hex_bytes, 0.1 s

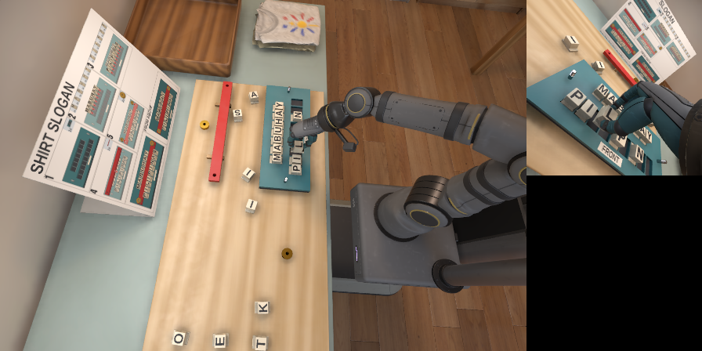R 140 664 360, 0 100 0, -100 0 7, 11, tips 13 22 104, 13 54 106, 5 37 54. Base. Camera 739, 6 93 37, 100 -7 0

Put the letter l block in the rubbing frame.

8027FE823800800800FFF800800800800800800800800800800800800
